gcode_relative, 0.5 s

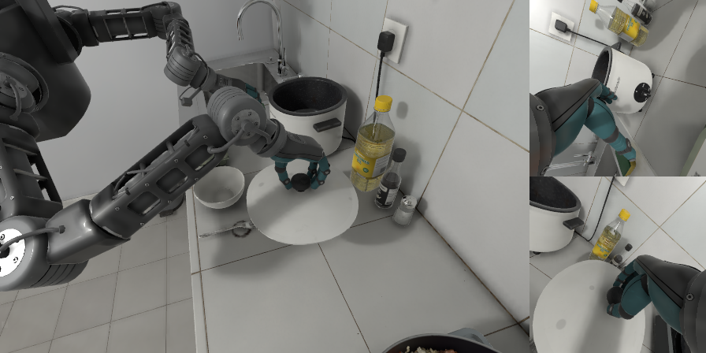R 575 -454 207, 3 -1 -100, 100 9 3, 36, tips 15 20 124, 22 71 126, 3 71 126, -12 64 122. L 519 -55 175, 19 45 -87, -94 33 -4, 96, tips 15 12 123, 21 -106 124, 4 -106 125, -13 -107 122. Camera 437 -827 606, 12 71 -69, 96 -26 -10

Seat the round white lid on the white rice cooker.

T1 G91 G1 X32.8 Y104.4 Z56.5 A0.3 B-0.1 C3.9 S21.1
T1 M100 (index) -0.5 1.1 0.8
T1 M100 (middle) -0.3 1.3 0.3
T2 G91 G1 X1.1 Y-0.8 Z-65.1 A16.1 B-2.6 C-10.9 S96.0
